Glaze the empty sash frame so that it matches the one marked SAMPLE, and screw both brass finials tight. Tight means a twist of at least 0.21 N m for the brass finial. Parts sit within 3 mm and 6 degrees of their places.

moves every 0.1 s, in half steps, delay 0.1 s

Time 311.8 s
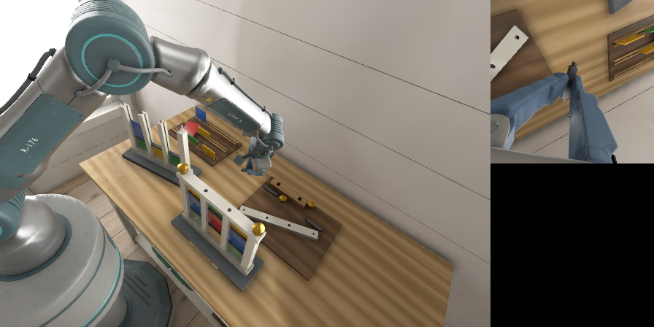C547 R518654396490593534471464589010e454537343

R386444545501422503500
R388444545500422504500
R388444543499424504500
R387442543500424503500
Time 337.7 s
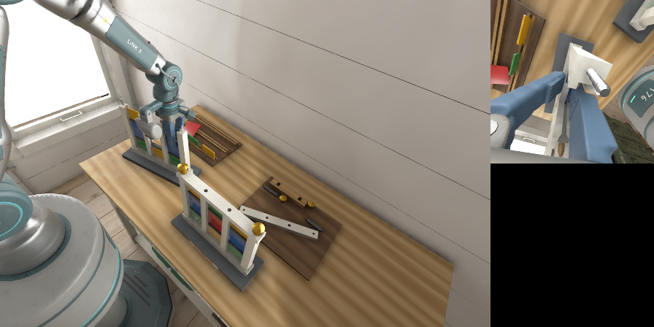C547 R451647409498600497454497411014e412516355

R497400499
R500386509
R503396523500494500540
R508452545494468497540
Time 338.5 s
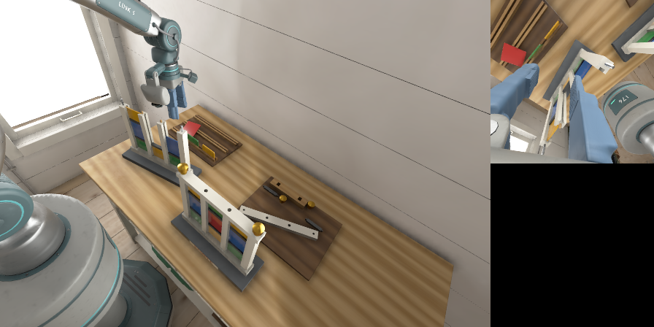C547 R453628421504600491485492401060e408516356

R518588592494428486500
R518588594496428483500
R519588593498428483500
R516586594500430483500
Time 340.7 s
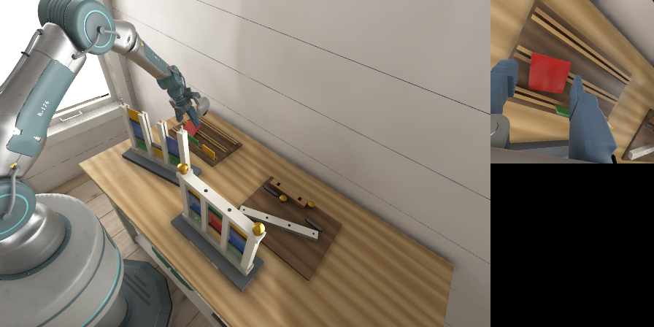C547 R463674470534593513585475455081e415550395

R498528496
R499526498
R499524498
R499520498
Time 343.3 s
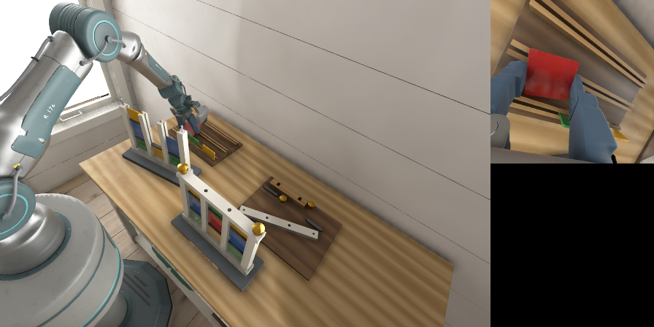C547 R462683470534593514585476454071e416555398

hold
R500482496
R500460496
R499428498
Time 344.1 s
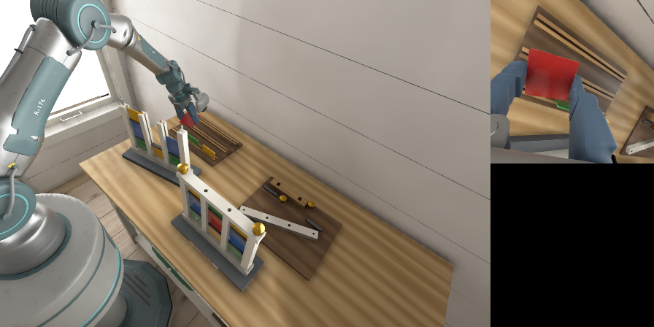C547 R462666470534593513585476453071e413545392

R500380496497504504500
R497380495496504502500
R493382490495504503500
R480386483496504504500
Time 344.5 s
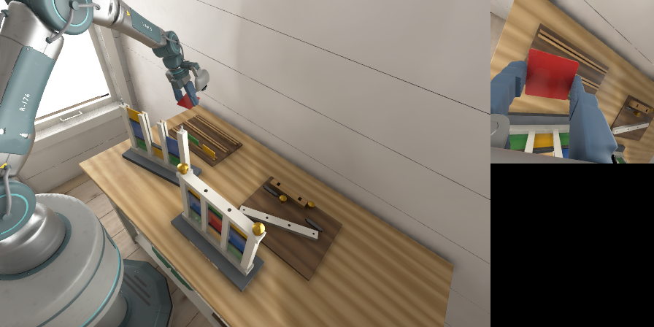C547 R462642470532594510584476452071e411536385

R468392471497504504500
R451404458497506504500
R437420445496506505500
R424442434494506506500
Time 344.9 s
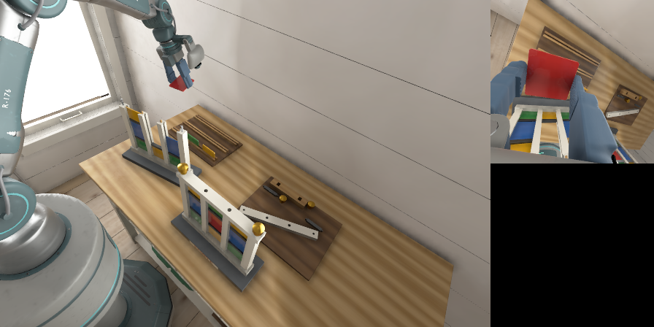C547 R456621465530595507583477450071e406526375

R417462427494504506500
R411480424496504505500
R410492423496504505500
R408498421496504505500
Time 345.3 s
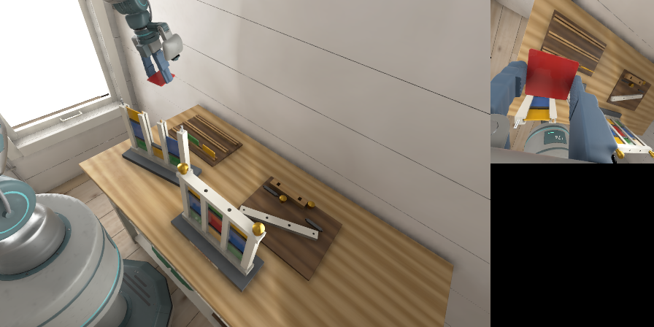C547 R440612451528596504582478448071e397516362

R408500422496504505500
R409500422496504505500
R410500421496504505500
R409504422496504505500
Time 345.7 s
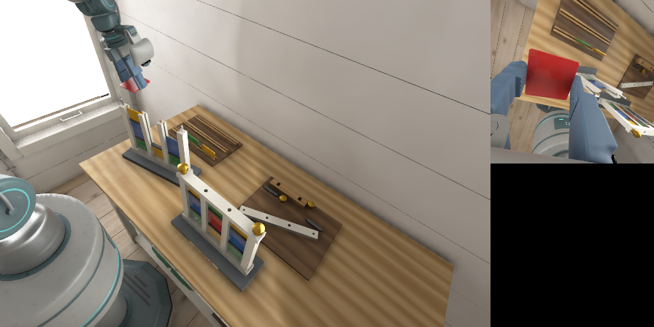C547 R421612436526597501581479446071e390510349

R409508423496504505500
R410518422494504506500
R412528423494506506500
R417544428494506506500
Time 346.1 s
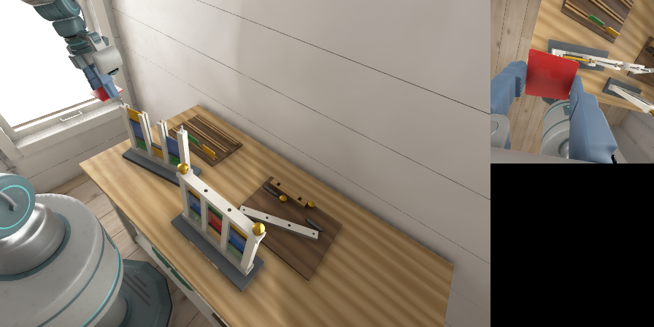C547 R403613421524597499580479444071e385506337

R422558434496506508500
R432574440
R442588448496504505500
R454600456496504505500
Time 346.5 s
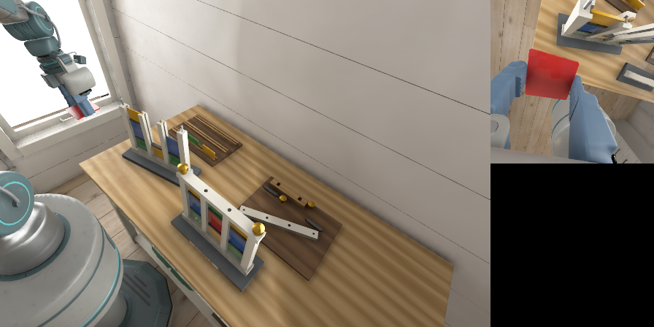C547 R388624408521598495579480442071e382506334

R464606467497504507500
R476610473498504507500
R483612480499504506500
R489614486498504504500
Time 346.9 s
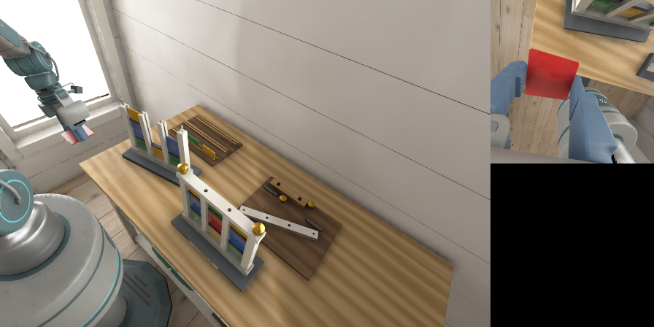C547 R380646401518598492578481440071e379509346

R490612487498504504500
R491606489
R493596488501502504500
R494572489
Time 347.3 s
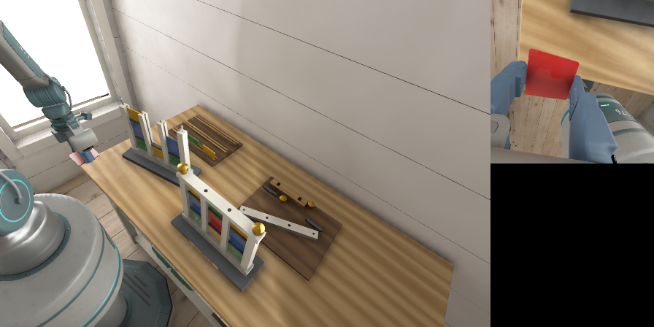C547 R378669398515598489576481438071e375518367

R497548493500502503500
R498522494
hold
hold
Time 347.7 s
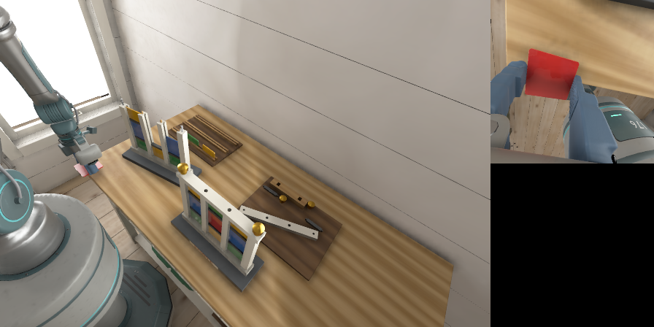C547 R377681397514598489576482437071e373526378

hold
hold
R500514500
R499530498500498500500
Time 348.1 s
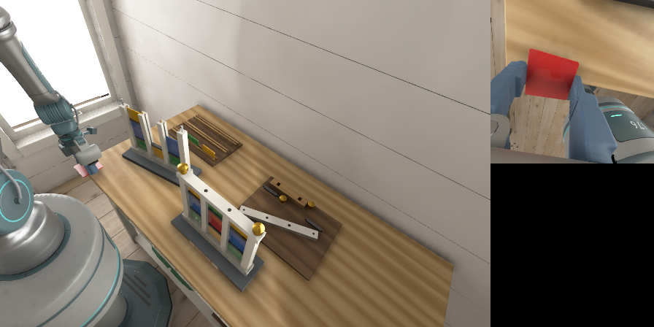C547 R377681397514598489576483437071e373526377

R499536498
R499530498
R500522497
R500516497
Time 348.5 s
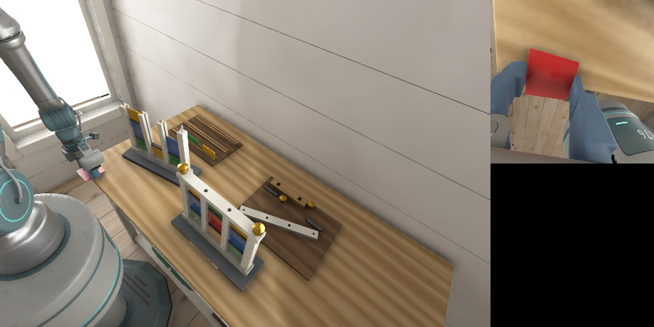C547 R376688397513599489577483438071e372531383

R500502497497500497500
hold
hold
hold
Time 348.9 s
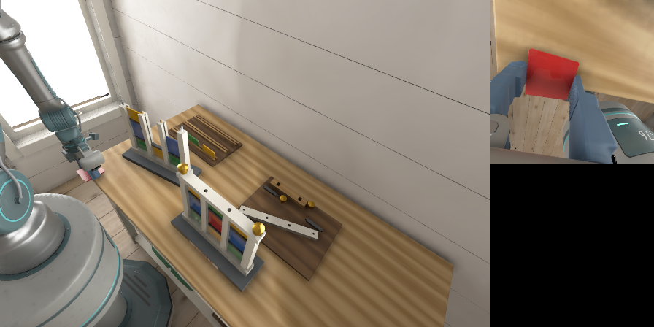C547 R376688397513599489577483438071e371531384

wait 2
R500500497
R500502497
hold
R500498497
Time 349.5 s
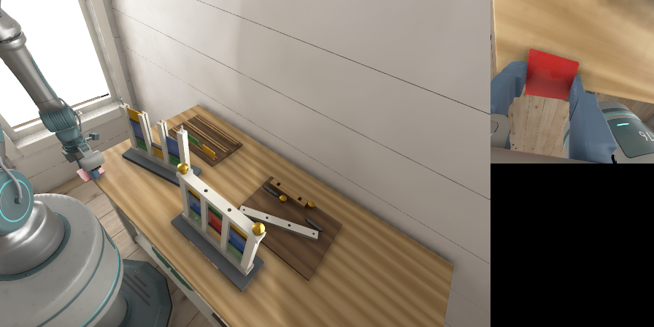C547 R376688397513599490577483438071e372531384

hold
hold
R502498499
hold
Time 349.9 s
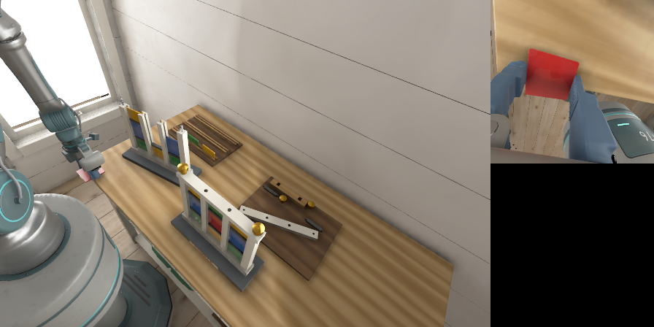C547 R376688397513599489577483438071e371531384

hold
R500498497500500500513
hold
hold
hold
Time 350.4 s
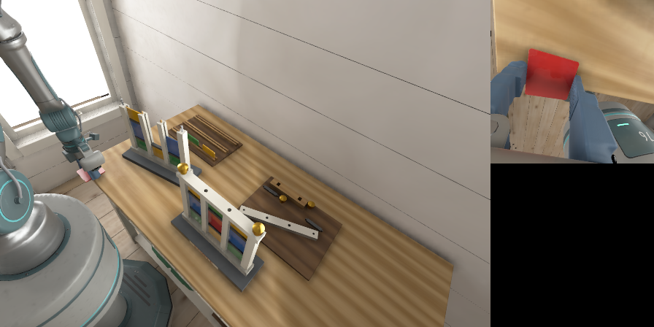C547 R376688397513599489577483438071e372531384

hold
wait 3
R503484498
R505466496
R503440495
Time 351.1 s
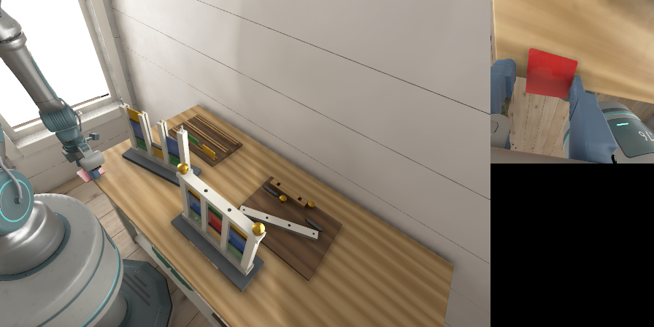C547 R377687397513599489577483438084e372531383

R501426494
R500428497
R500442497
R502466499
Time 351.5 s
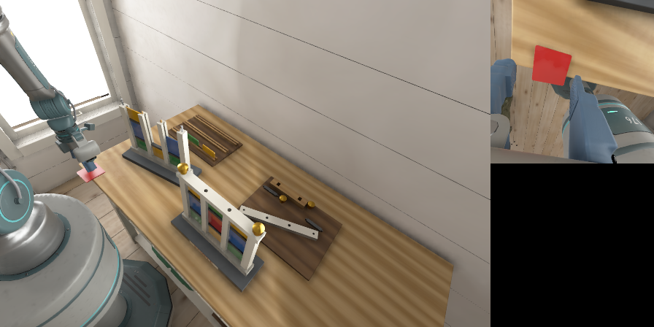C547 R377674397513599490577483438084e374521371

hold
hold
hold
hold
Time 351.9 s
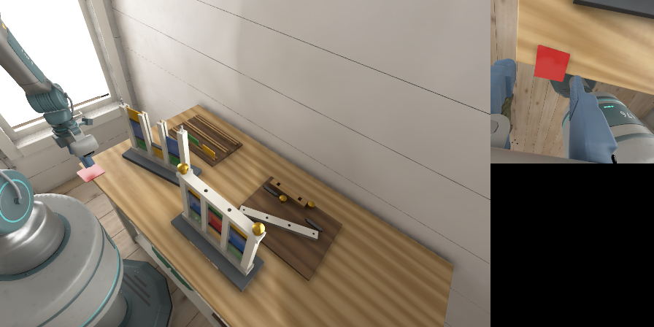C547 R377670397513599489577483438084e375519368

B500497500
B498490500
R500498497 B496478500
B495466500
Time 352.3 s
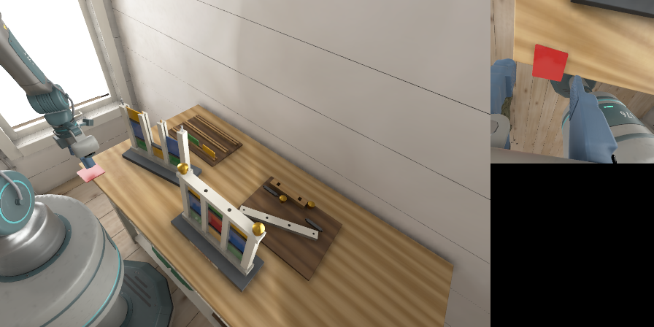C547 R379671395513599489577483438084e376519367

B493455500
B492447500
B490439500
B490434501
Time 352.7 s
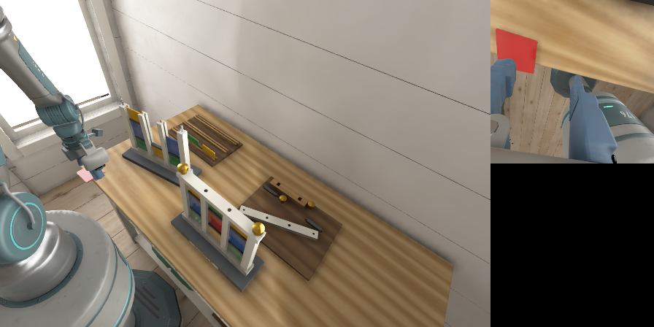C547 R393670382513599489577483438084e388519355

B489430501
B489430500
B489431500
B489435500
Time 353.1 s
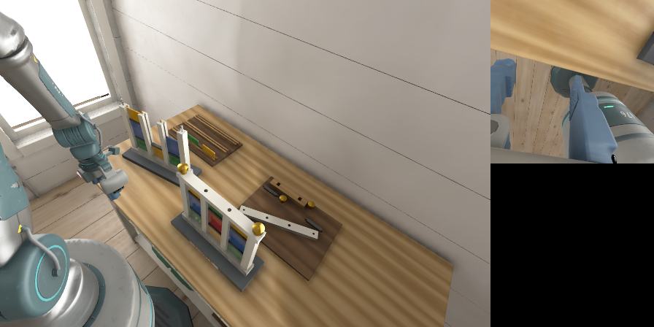C547 R413670362513599489577483438084e408519336

B490441500
B492449500
B494458500
B495469500
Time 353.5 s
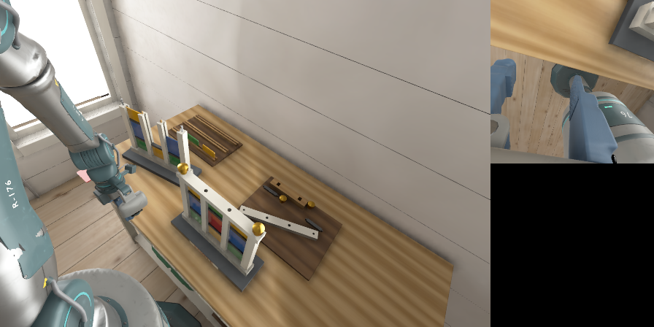C547 R430670346513599489577483439084e426519319

B497481500
hold
hold
hold
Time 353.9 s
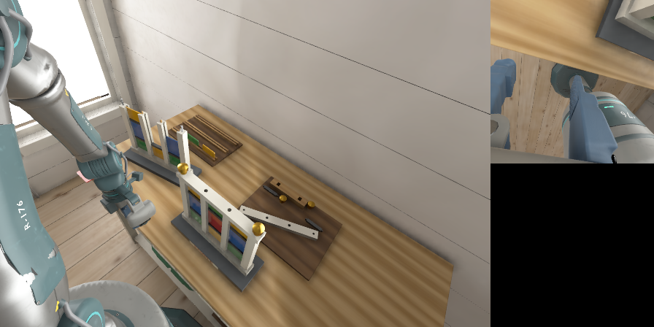C547 R435670342513599489577483439084e433519313

hold
hold
R487502506496486495460
R470506517491470489460
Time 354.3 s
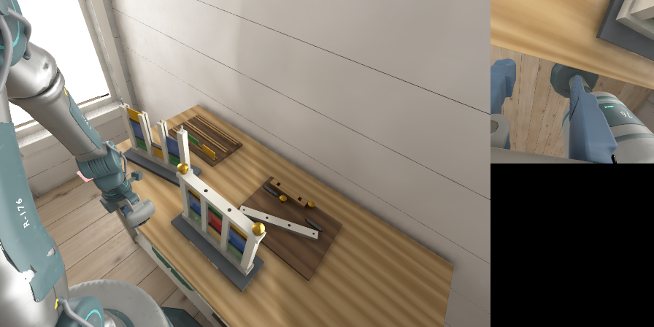C547 R435671342513599489577483439084e433519313

R454510525490458483460
R450512530489454479460
R443514533489450476476
R438514538490446472500
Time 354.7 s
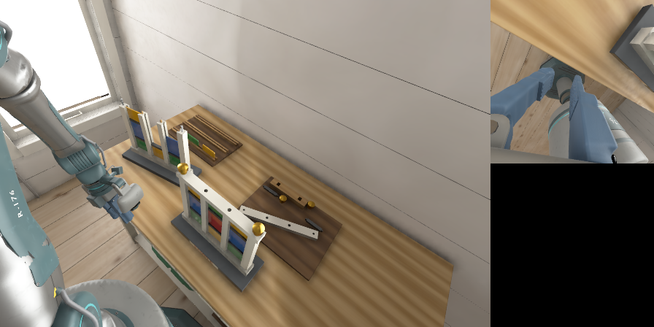C547 R425673348529595488589468466027e422524318

R434514543493444466500
R431516547495442462500
R426518550499442458500
R421516552503442456500
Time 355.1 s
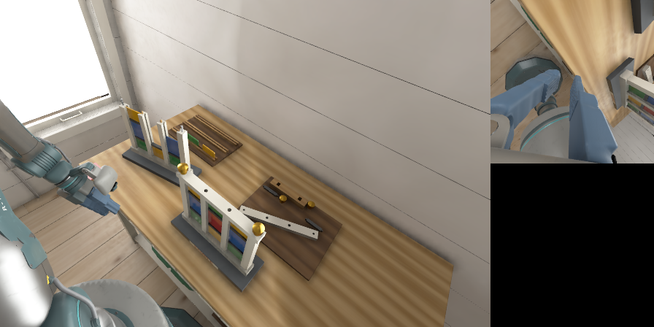C547 R412677357554584499584446504022e403535322

R419516556508442454500
R419514557510444453500
R417516558515450454500
R416514555521454457500
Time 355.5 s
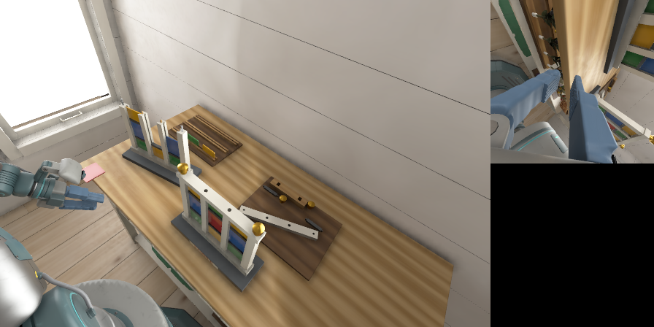C547 R395680369574562528555422529022e380552322

R419514554526456459500
R422512552528460463500
R426510549528466468500
R429510547529470472500
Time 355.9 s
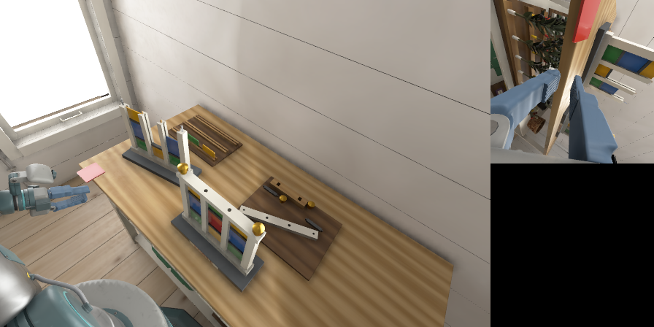C547 R378683380575533557522406526022e365573318

R437510541529474478500
R442508536529478480500
R451504533527482484500
R460504527523484489500
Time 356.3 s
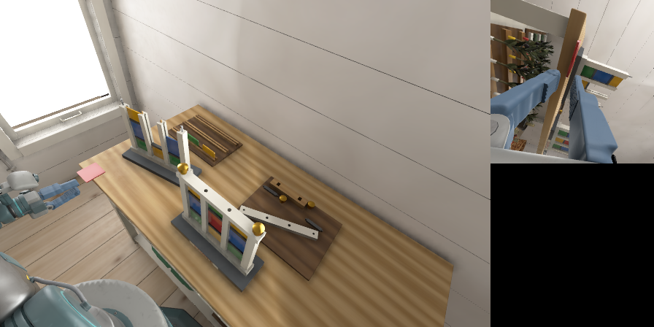C547 R365685388567509573504400509022e358593317

R478502517514490495500
hold
hold
hold
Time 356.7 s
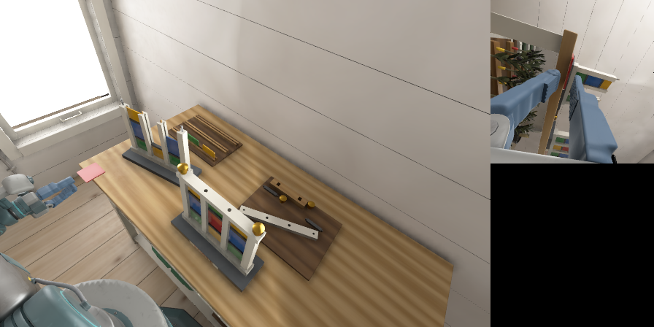C547 R360686391564500577500400500022e357602316

hold
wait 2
R504498499
hold
hold
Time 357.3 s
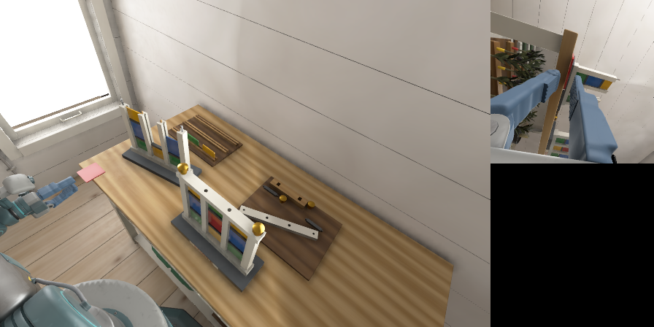C547 R361686392563500577500400500022e357602317

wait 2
R503498503
R505500506
R508500509
R506500508
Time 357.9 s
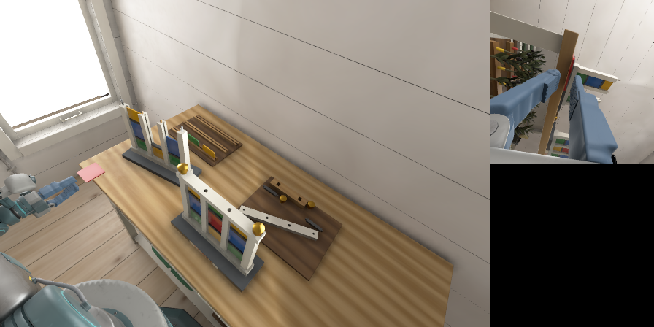C547 R361687393563500577500400501022e357602317

R506500508
R506500508502498499500
R506498508
R506498508
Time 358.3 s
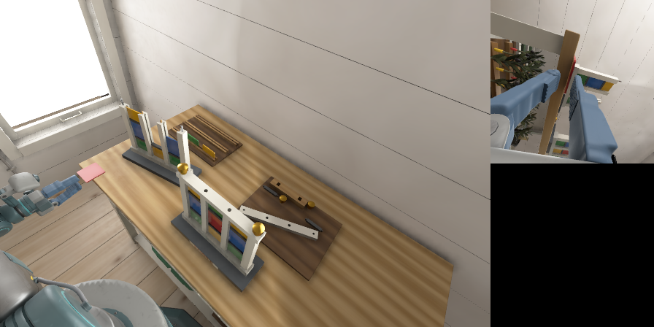C547 R362687395563500578499400500022e358603319

R508498507
R509498508
R508498507
R508498507
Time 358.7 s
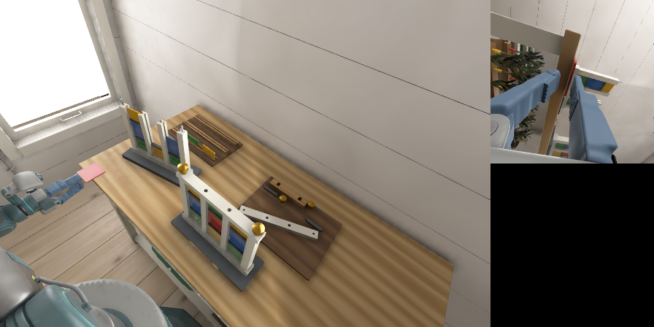C547 R364687396563500578499400500022e359603320

R508498507
R509498508
R509498508
R508498507
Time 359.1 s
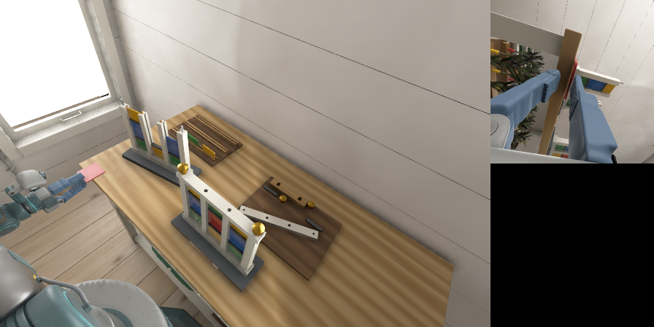C547 R365688398563500578499400500022e360603321

R508498507
R507498505
R505498503
hold
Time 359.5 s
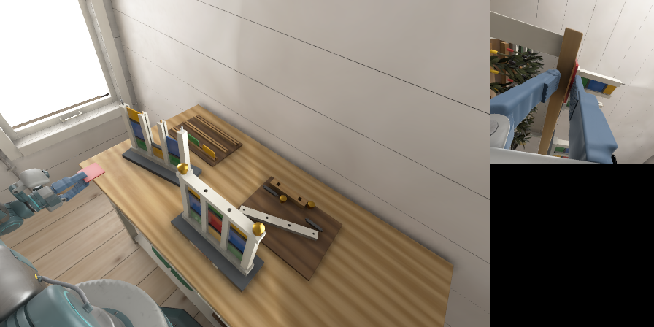C547 R367688400563500578499400500022e361604322

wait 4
R499496498
hold
hold
hold
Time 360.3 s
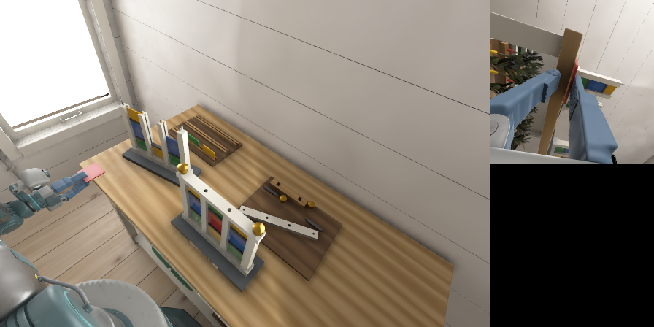C547 R367688400563500578499400500022e361604322

R500496497501500502484
hold
hold
R502498499
R502498499500500500497
